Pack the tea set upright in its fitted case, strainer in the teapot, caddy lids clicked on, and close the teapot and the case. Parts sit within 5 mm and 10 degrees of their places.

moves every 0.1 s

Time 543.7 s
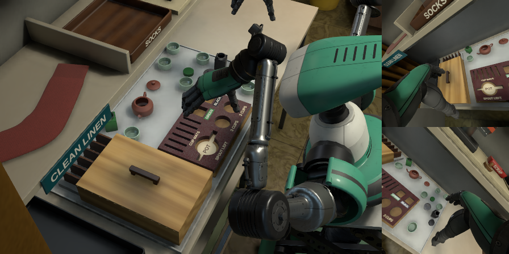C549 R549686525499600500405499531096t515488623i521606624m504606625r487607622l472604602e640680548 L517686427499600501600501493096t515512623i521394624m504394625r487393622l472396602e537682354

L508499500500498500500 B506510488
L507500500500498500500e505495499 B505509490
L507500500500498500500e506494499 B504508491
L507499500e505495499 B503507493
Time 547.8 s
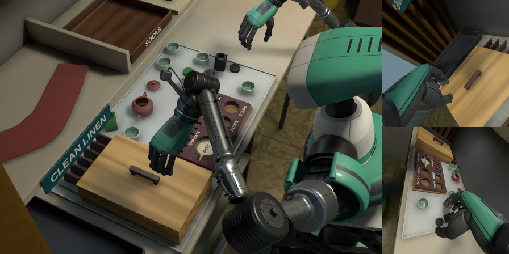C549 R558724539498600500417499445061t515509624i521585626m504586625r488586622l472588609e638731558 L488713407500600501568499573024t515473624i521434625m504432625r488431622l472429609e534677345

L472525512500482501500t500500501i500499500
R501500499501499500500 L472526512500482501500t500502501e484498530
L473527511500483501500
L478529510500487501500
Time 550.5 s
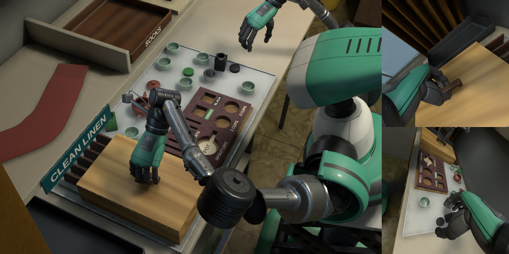C549 R558724539498600501417499444062t515509624i521585626m504585625r488586622l472588609e638733558 L473736414500600501543500590012t515467624i521440625m504440625r487440622l472443609e522681362

L501495500500507500500t502477491i499512496r501504499
L501491499500506499500m500506498
L502488499500502498500
L504486498499500498500t501479492
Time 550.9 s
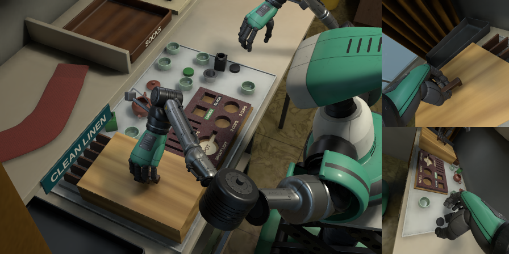C549 R558724539498600501417499444062t515509624i521585626m504585625r488586622l472588609e638733558 L473734413501600500549499587010t516466624i521440626m504440625r488441622l472443609e523680360

L506485497499500498500t501480493
L510489495t501481493r500503499
L512495494t500482494i500512496m501505498
L511502494t500483494
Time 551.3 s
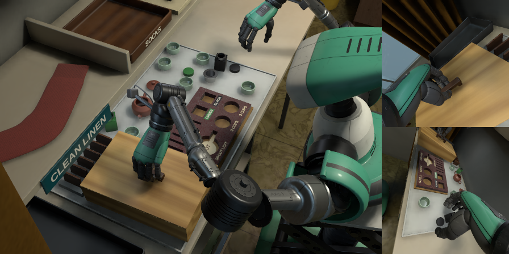C549 R558724539498600501417499444062t515509624i521585626m504585625r488586622l472588609e638733558 L477731412503600500549499587011t516466624i521440626m504440625r488442622l472443609e524679358

L509506495500500501500i499511496
L506508497t500483494m500504498
L503508499501500501500t500484494i499510496
L501506500
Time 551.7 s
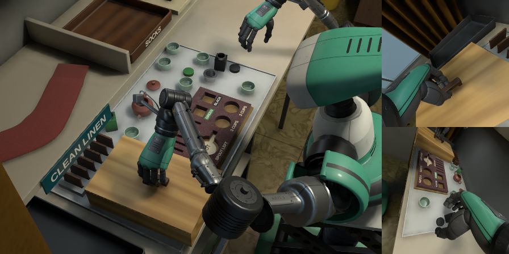C549 R558724539498600501417499444062t515509624i521585626m504585625r488586622l472588609e638733558 L479734411502600500549499587011t516466624i521440626m504441625r488442622l472443609e525681356

L501505500t499484495
Lt499483494i500511496
Lt499482493
Lt499481493
hold
L500501500t499486495i499508497m500503499
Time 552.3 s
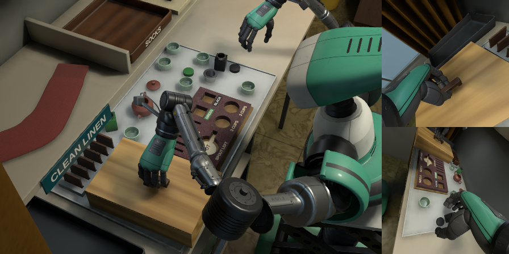C549 R558724539498600501417499444062t515509624i521585626m504585625r488586622l472588609e638733558 L479736411501600501549499587011t516466624i521440625m504441625r488442622l472443609e524681356

Lt500495499i500503499m500501500r500501500
Lt500501500i500499500m500499500r500499500l500499500
Lt500501500i500499500r500498500l500498500
Lt500502500i500498500m500498500r500498500l500497500
Lt500502500i500498500m500497500r500497500l500497500
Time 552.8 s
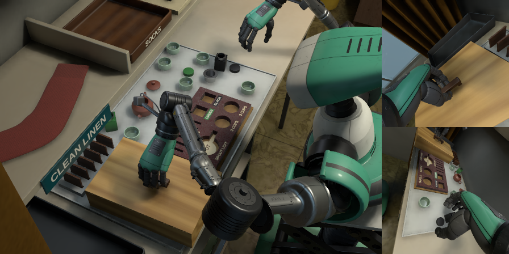C549 R558724539498600501417499444062t515509624i521585626m504585625r488586622l472588609e638733558 L479736411502600501549499587016t516469624i521438625m504439625r488440622l472441609e524681356

Lt500503500i500496500m500496500r500496500l500496500
Li500497500r500495500l500496500
Lm500497500r500495500l500492500
Lt499501500
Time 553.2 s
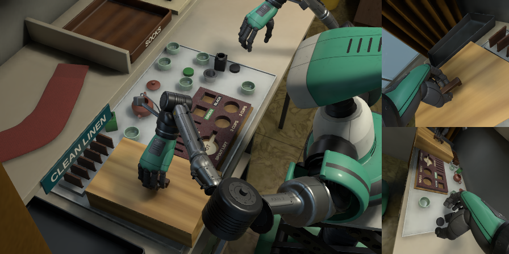C549 R558724539498600501417499444062t515509624i521585626m504585625r488586622l472588609e638733558 L479736411502600501549499587022t516471624i521435625m504435625r488434622l472434610e524681356

L500498500
L500491500e503494501
L501483500
L501478500
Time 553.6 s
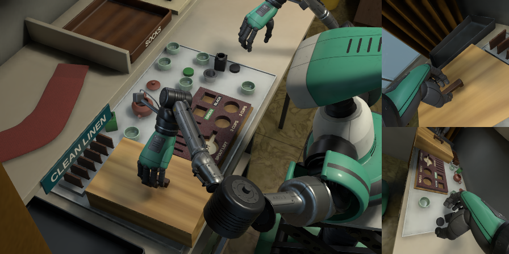C549 R558724539498600501417499444062t515509624i521585626m504585625r488586622l472588609e638733558 L479733411501600501549499587022t515472624i521434625m504434625r488434622l472431609e525680356

L501479500
L500487500
L500495500
hold
hold
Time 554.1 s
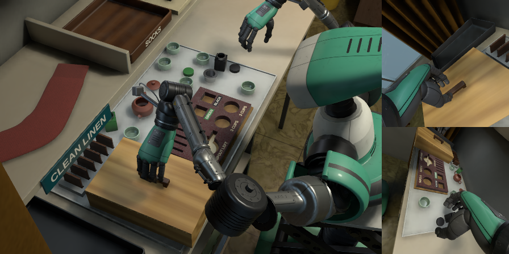C549 R558724539498600501417499444062t515509624i521585626m504585625r488586622l472588609e638733558 L479727411501600501549499587022t515472624i521434625m504434625r488434622l472431609e526678356

Lt500501500i500498500
Lt500510502i501488503m500494502r500505497l501502499
Lt499524502i502474502m501480503r501518485l504514494
Lt500530500i502470500m502471502r502527464l507527479
Lt500529497i502474496m502470499r502519455l506527462
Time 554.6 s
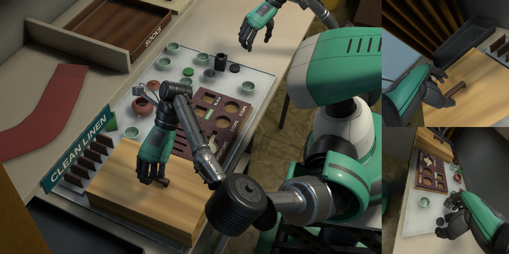C549 R558724539498600501417499444062t515509624i521585626m504585625r488586622l472588609e638733558 L479727411501600501549499587066t514494627i523409628m505415628r489454603l476448601e526678356

Lt501519496i501485496m502478497r501506467l503513462
Lr500499482l500501476
Ll500499491
Lt500501500m500499500r500499497
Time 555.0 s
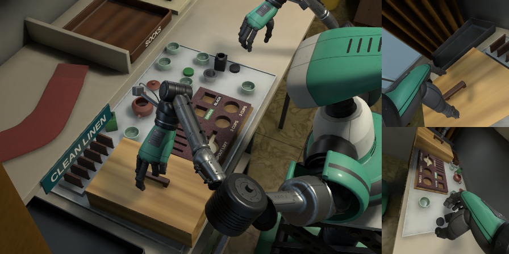C549 R558724539498600501417499444062t515509624i521585626m504585625r488586622l472588609e638733558 L479727411501600501549499587096t515512623i524399626m507394625r490460568l479461563e526678356

Lr500500498l500500498
Ll500500498
hold
L499500507500503500500t500495502i500502500m500505500l500500498
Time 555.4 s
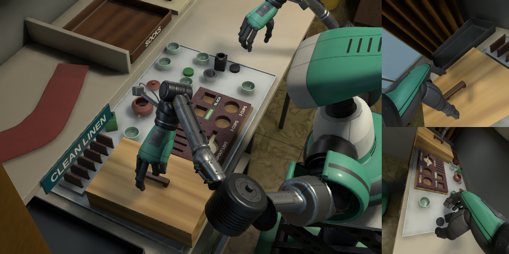C549 R558724539498600501417499444062t515509624i521585626m504585625r488586622l472588609e638733558 L479727411501600501550499587096t515512623i524399626m506394626r490460566l479461561e526678356

L496501521500508500500i500502500
L494502536500514501500i500501499m500504500
L493503545500517501500t500497501m500504500e493494530
L493505549500519500500i501496498e493495533
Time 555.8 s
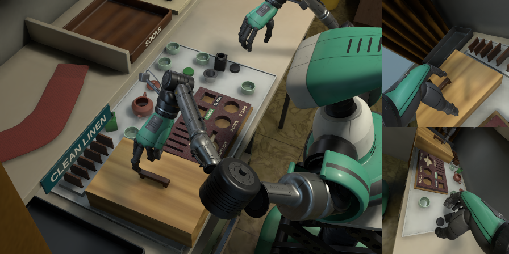C549 R558724539498600501417499444062t515509624i521585626m504585625r488586622l472588609e638733558 L476728426501600500566500575089t515507625i523405627m506400625r490460566l478461560e523677364

L492506550500519500500t500498500i501495498e493498533
L492507550501519501500t500496501i500494498e493502531
L492507550501519501500t500501500i500493498e495502531
L492507550501520501500t500501499i500496498
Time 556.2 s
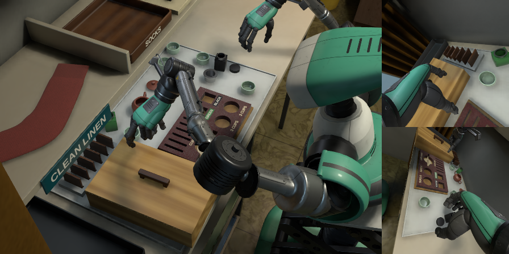C549 R558724539498600501417499444062t515509624i521585626m504585625r488586622l472588609e638733558 L472731446501600499584500555088t515505625i523403627m506401625r490460566l478461560e520677378

L492507550501520501500
L492507549501520500500
L492507549501519500500
L492506550501519501500e500508532
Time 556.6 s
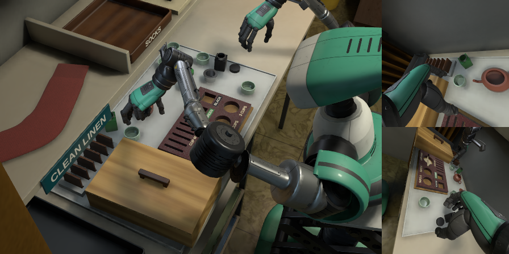C549 R558724539498600501417499444062t515509624i521585626m504585625r488586622l472588609e638733558 L469734464501600500594499533087t516506624i523405627m506401625r490460566l478461560e518680391

L492507550501520501500t500497501i501493498m500501500e501509533
L492507549501520501500t499500500i501497498m500500499e502511532
L492508549501519501500i500497498m500499500
L492512543501517501500i500498499m500499500
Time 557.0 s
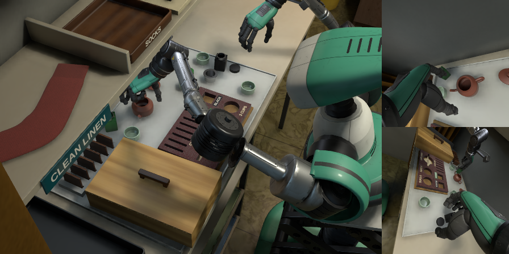C549 R558724539498600501417499444062t515509624i521585626m504585625r488586622l472588609e638733558 L465737487500600500600500503087t515505624i523405627m506401625r490460566l478461559e519685405

L494518533501513501500i500497498
L496517520501508501500i501496498
L498509509501504500500i501496498
Li500496498
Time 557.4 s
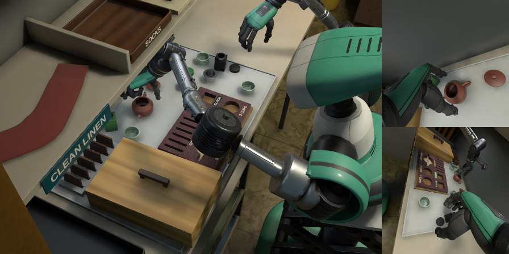C549 R558724539498600501417499444062t515509624i521585626m504585625r488586622l472588609e638733558 L463743494500600500600500492087t515506624i524405627m506401625r490460566l478461559e519691412

Li500496498
Li500496498
Li501496498
L500501500t500496500i501493498m500503500
L500509499i500495498m500504500
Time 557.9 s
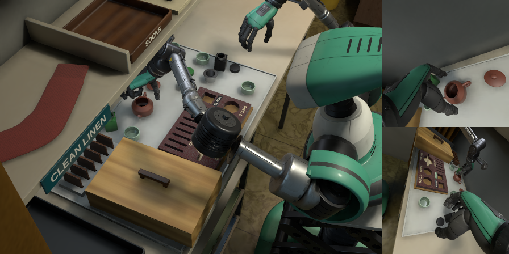C549 R558724539498600501417499444062t515509624i521585626m504585625r488586622l472588609e638733558 L463743494500600501600500493085t515503624i524404627m506402625r490460566l478461559e519691412

L500518499i500496498
L500523499i500497498
L500521500i500496498
L500513500e500502501
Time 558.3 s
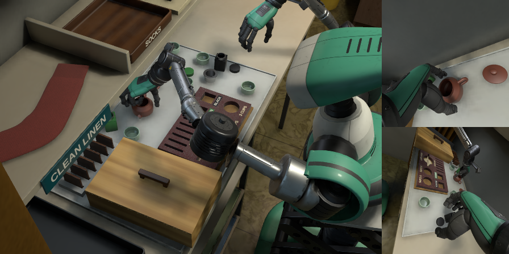C549 R558724539498600501417499444062t515509624i521585626m504585625r488586622l472588609e638733558 L463752494500600501600500493082t515502624i523405627m506404625r490460566l478461559e517695412

L501504500t500498501i500492498m500501500
Lt500493501i501494499m500503500r500500498l501500499
Lt500501500i501497498m500501500r501500500l501500500
Lm500499500r500500501
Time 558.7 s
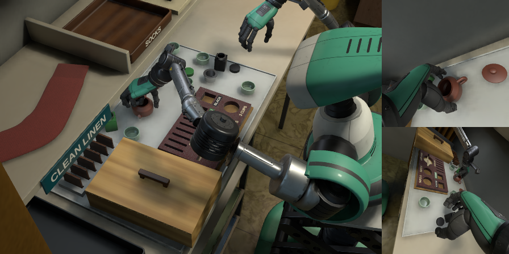C549 R558724539498600501417499444062t515509624i521585626m504585625r488586622l472588609e638733558 L463752494500600501600500493081t515499625i524401626m506406625r490460565l479461559e518694412

Li500503499r500500501
Lt500496500i500505500m500505500
Li500506500m500505500
Li500506500m500505500
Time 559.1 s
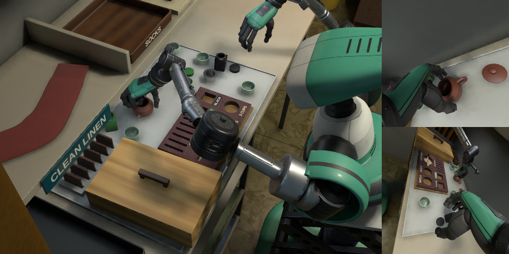C549 R558724539498600501417499444062t515509624i521585626m504585625r488586622l472588609e638733558 L463752494500600501600500493074t515497625i524407625m506410625r490460566l479461559e518694412

Lt500496500i500505500m500505500
Lt500496500i500506500m500505500
Li500506500m500505500
Lt500501500i500506500m500499500
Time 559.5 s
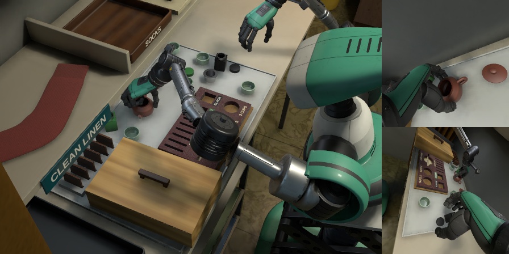C549 R558724539498600501417499444062t515509624i521585626m504585625r488586622l472588609e638733558 L463752494500600501600500493067t515496625i524413625m506413625r490460566l479461559e518694412

Lt500499500i500501500m500501500
Lt500489500i500504500m500504499r500500499l500500499
Lt501479499i499508500m500509499r500500497l500500497
Lt501475498i499511500m500511498
Lm500512498r500500497l501500497
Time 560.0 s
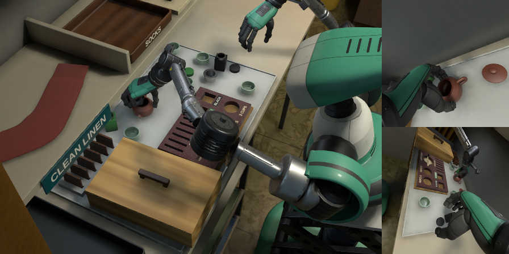C549 R558724539498600501417499444062t515509624i521585626m504585625r488586622l472588609e638733558 L463752494500600501600500493064t515493625i524414625m506414625r490460564l479461557e518694412

L502493498t502476497i499513499m500513498r500500497
L506481494500501500500r500500497l501499498
L516475486500503500500r500500497l500500498
L530478475500506500500
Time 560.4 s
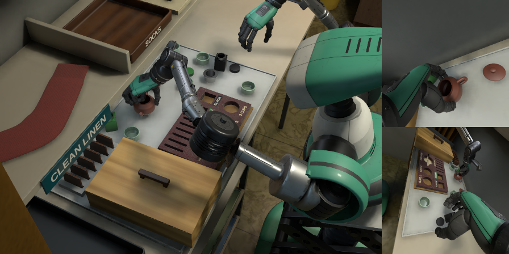C549 R558724539498600501417499444062t515509624i521585626m504585625r488586622l472588609e638733558 L466747491500600501600500491064t515493624i524414625m506414625r490460560l479460554e517690408

L540484468500508500500r500499497l500500498e497476453
L543488464500509500500e499479452
L544492464499509500500e501485454
L544494464499509499500r499499499l500499499e503488455
